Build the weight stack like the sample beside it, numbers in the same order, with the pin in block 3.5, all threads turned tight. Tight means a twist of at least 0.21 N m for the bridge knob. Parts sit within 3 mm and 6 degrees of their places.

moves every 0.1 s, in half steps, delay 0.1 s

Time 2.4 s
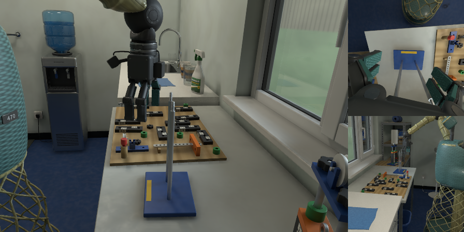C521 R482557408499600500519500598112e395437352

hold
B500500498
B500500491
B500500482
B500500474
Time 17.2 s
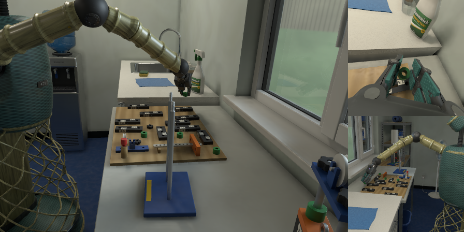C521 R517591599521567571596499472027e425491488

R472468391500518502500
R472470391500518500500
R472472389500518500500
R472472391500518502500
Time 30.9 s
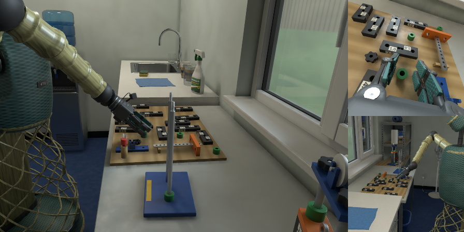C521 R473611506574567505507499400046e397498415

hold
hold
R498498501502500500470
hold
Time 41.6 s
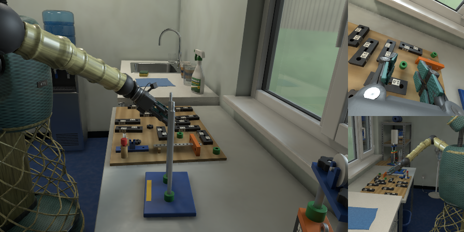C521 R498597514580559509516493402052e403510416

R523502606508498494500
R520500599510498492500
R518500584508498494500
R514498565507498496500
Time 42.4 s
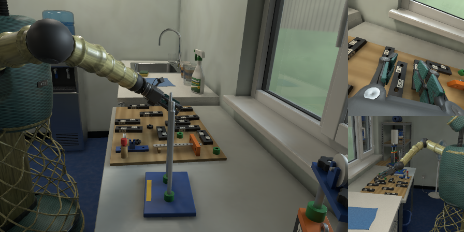C521 R504598544583553515518500402052e417517432

hold
hold
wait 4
R498500500
hold
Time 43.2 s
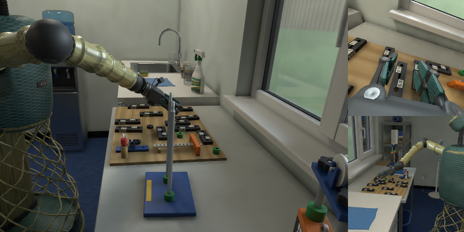C521 R504597544583553515518500402052e417517432

hold
hold
R506522501
R512542503
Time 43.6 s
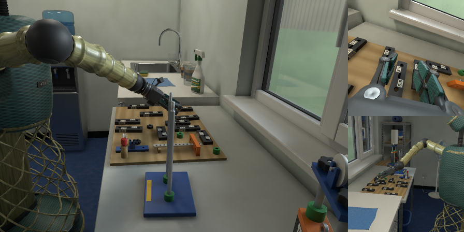C521 R504599544583553515518500402052e417519432

R512548503
R512538503
R507532504
R506526501
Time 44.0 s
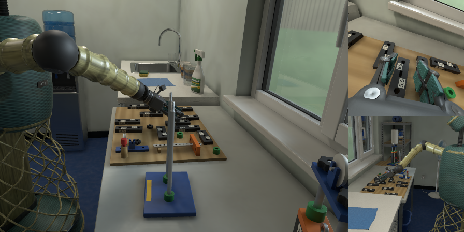C521 R507608544583553515518500402052e420525434

R506526499
R506524501
R504512501
hold
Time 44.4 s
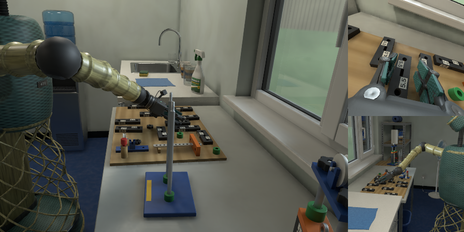C521 R508613545583553515518500402052e421529435

R500500500
R500500502500500500476
hold
hold
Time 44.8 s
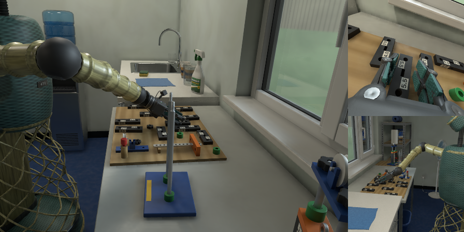C521 R508612545583553515518500402039e421529435

R500500498
hold
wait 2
R500478500
R499452498
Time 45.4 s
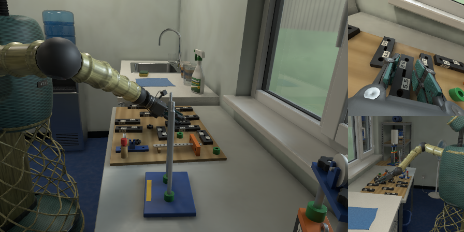C521 R508612544583553515518500402040e421528435

R496420491500504500500
R490406479500508502500
R486414456497516505500
R481430432494524507500
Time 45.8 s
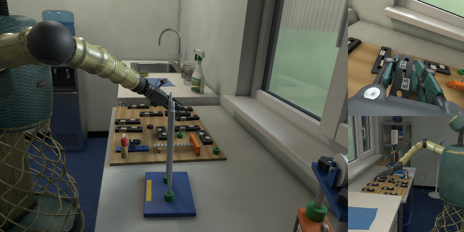C521 R506595539583555509512499401040e416515432

R477444415494530507500e464438477
R475450406496534509500
R473454402496536509500
R473454402496536509500
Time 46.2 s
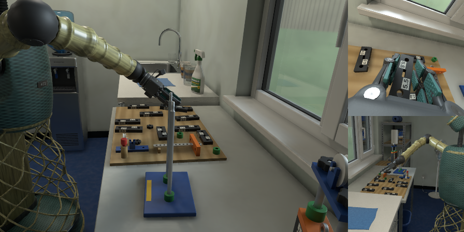C521 R502584520579560488489496401040e408503426

R472456401496538507500
R473456402497538505500
R474458400499538504500
R474460400499538504500
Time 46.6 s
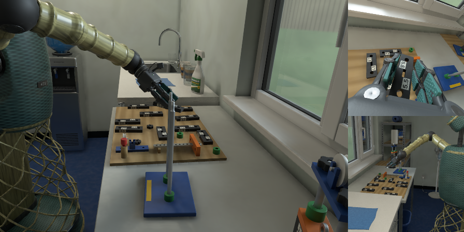C521 R496576498570564467463493407040e400496419

R472462399500538502500
R473462402500540502500
R473462402500540500500
R474462400500538500500
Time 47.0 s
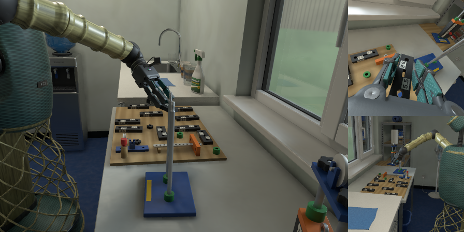C521 R491568477557565450439493421040e391492413

R474462400499538498500
R473462402497540497500
R473464403497540497500e470496477
R475462404495538495500
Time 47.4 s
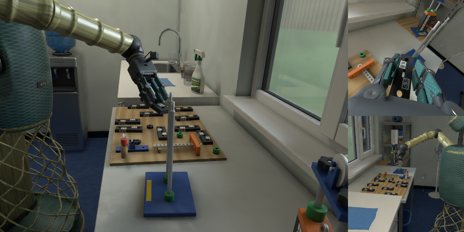C521 R485561455542563435419493441040e384490407

R475464406496538493500
R475464406494538492500
R476462408493536494500e473476494
R476462408491536494500e472444516
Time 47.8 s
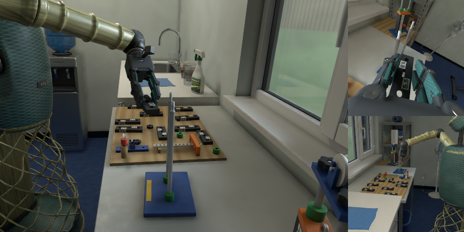C521 R480554435526559424407495465040e377488403

R475462412492536492500e473432527
R478462419492534492500e477436530
R482470436494526492500e485458521
R488480454495518495500e490482508
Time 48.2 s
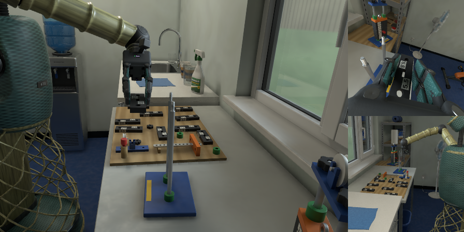C521 R476547417510554416401499488040e372476408

R493488476497510497500
hold
hold
hold
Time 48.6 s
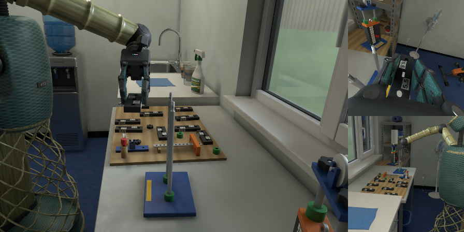C521 R475546414507553415400500492040e371475408

hold
hold
hold
hold
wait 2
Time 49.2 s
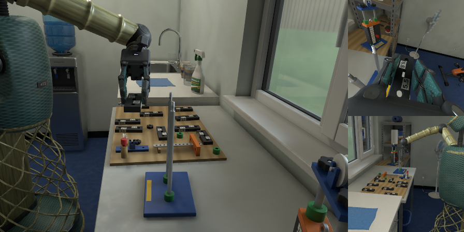C521 R475546414507553415400500492040e372475408

hold
R499496504
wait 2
R500496502
hold
R508490502
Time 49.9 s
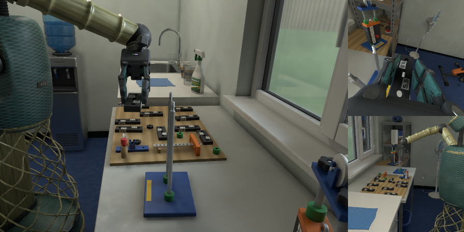C521 R475546414507553415400500492040e372475408

R520478503
R538464503
R557454503500498502500
R571456504
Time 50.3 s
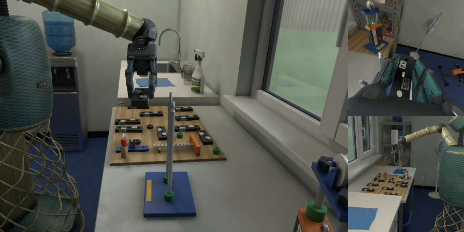C521 R483540414506553416400499492040e376474412

R577470503
R571486504
R555500502
R533510501
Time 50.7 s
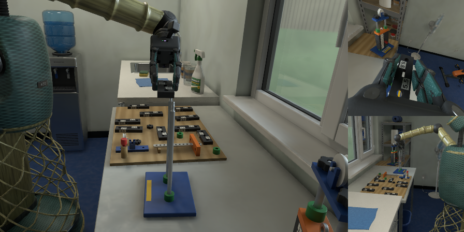C521 R498537415506553416400499492040e386476420

R512522501
R501526502
R500526502
R500520502
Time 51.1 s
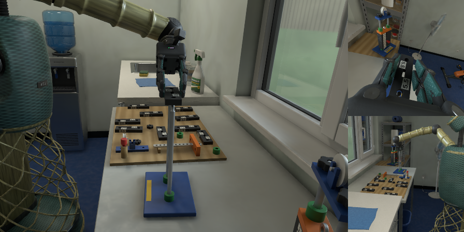C521 R500542415507553415400499491040e388478420

hold
hold
R497496503
hold
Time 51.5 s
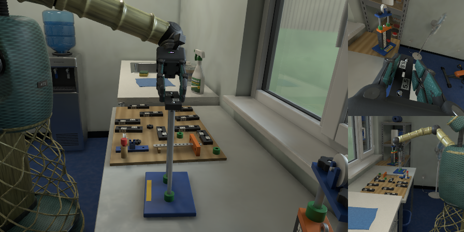C521 R500544415507553416400499491040e388479420

hold
hold
R500496502
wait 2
R500498502500498500500
R500500500
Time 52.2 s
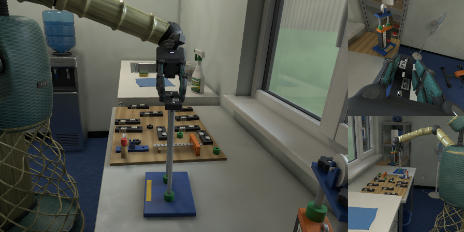C521 R500544415507553416400499491040e388479420

R498502500
R500508502
R500514502
R500518502
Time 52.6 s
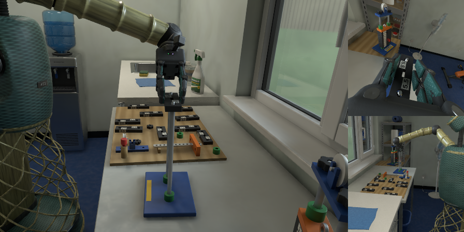C521 R500546414508553416400499491040e389480419

R500530502
R500544502
R500566502
R500582502
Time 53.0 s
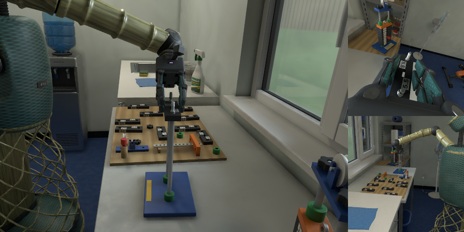C521 R500554414508553416400499491040e391484419

R500594502
R500600502
R500600502
R500598502
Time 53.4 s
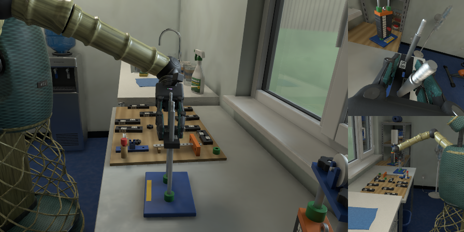C521 R500575414507553416400499491040e397494418

R500596502
R500594502500498498500
R501580502
R501564502
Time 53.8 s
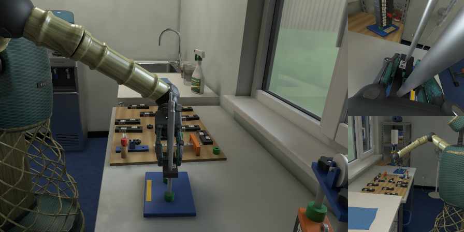C521 R500596414508553416400500490040e403504418

R501548502
R500534502
R500514502
hold
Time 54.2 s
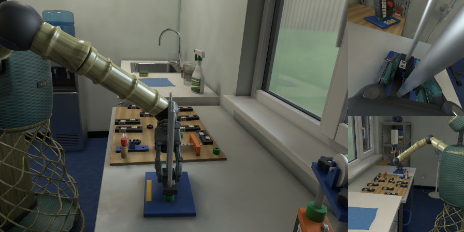C521 R500606414508553416400500490040e405508419

hold
R501496502500500500500
R502498500500500500514
hold
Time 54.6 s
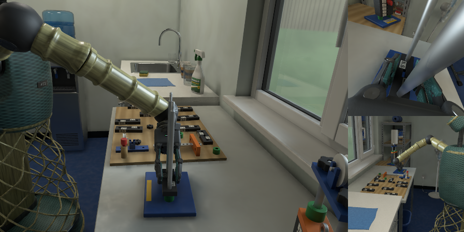C521 R500606414508553416400500490040e405509419

hold
hold
R499498506
R496492526
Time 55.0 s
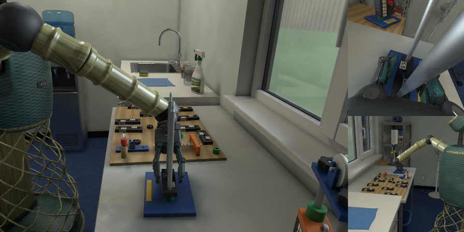C521 R500606414508553416400500490054e405508419

R496482552
R496472579500500502500
R498468598499500504504
R511470603494500509500
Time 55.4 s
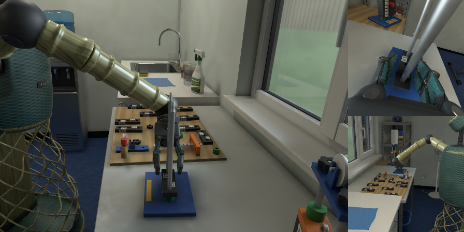C521 R499602427508553416401499490054e408505425

R527474605491500514500
R542480604491498514500
R546482603491498512500
R546486601495496505500
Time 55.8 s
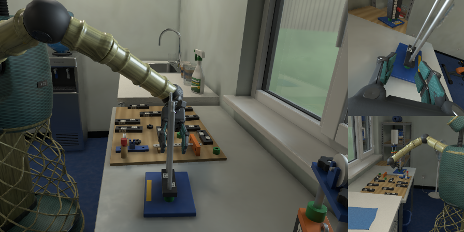C521 R505597449505549413401490489058e419506444

R548490601497496497500
R551494600498496489500
R554500603501496486500
R554502603501496488500
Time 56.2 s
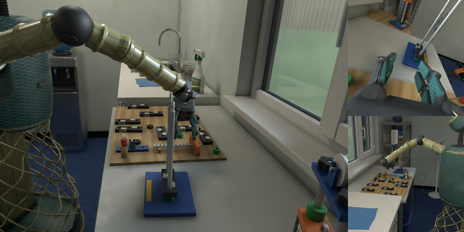C521 R516595471508547412401493487058e427510462

R553502598500496490500
R551504598500496492500
R551504600499496494500
R549506598499496496500
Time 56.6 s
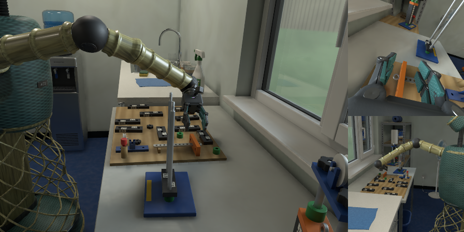C521 R527596493513547412401499485058e433518481

R543506588499496498500
R534504567
R523502544
R510500521498498500500
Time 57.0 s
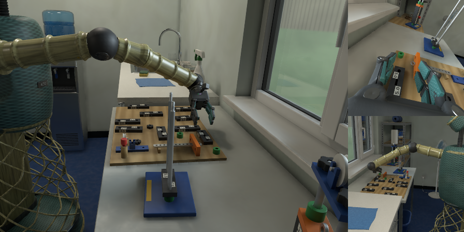C521 R535597510514546412401500484058e436526498

R503500505
R500498498
R500498500
R500498500
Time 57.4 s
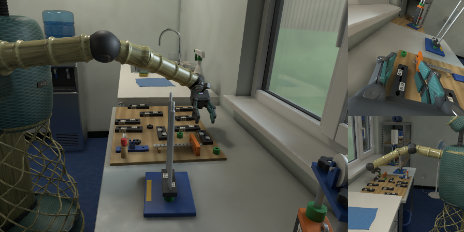C521 R536597512515545412401500483058e436526499

hold
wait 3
R500500498
hold
hold
